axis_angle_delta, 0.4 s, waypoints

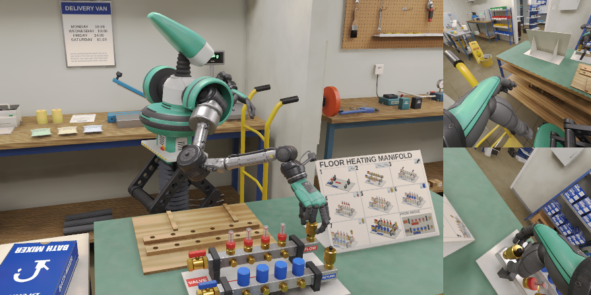R 41 -776 135, -1 1 -100, 13 -99 -1, 42, tips 15 18 124, 24 74 125, 7 75 126, -10 41 60, -22 40 54. L 336 22 263, -39 -38 -84, -66 75 -3, 96, tips 15 12 123, 21 -106 124, 4 -106 125, -13 -107 122, -28 -104 102. Base. Camera -765 -1533 724, 51 80 -31, 84 -54 1

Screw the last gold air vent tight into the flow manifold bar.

right position: -0.1 0.0 -0.1; rotation: 0.00 -0.01 1.00 53.2; gripper: 4.1; thumb: 0.0 0.1 0.0; index: 0.0 0.0 0.0; middle: 0.0 0.0 0.0; ring: 0.0 0.0 0.3; little: 0.1 -0.1 0.5
left position: 0.0 0.0 0.0
base: 0.0 0.0 0.0
